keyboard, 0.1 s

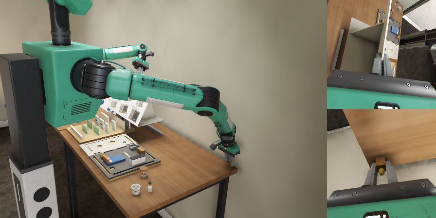R 377 731 1261, 22 97 13, -56 1 83, 21. L -140 388 1717, 1 71 -70, -70 -50 -51, 3. Base. Camera 757, 1 33 94, 100 -3 0

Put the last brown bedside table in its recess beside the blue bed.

R> a3 r7 s2 x21 L> x2
